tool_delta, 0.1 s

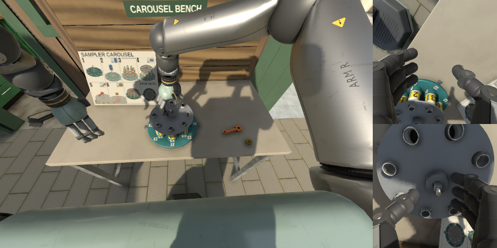R -70 439 407, -4 100 -1, -90 -4 -43, 49, tips 0 -33 145, 23 31 146, 0 33 147, -23 32 146. L -356 394 258, 0 100 0, -60 0 80, 52, tips 0 36 145, 23 -34 147, 0 -34 146, -23 -34 146. Base. Camera 586, 0 81 58, 100 0 0

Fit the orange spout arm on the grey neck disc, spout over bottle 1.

R515474471501501482499t500500501i500500501m500498500r500499500 L500499500500500500501t500501500i500500500m500499500 B500500500
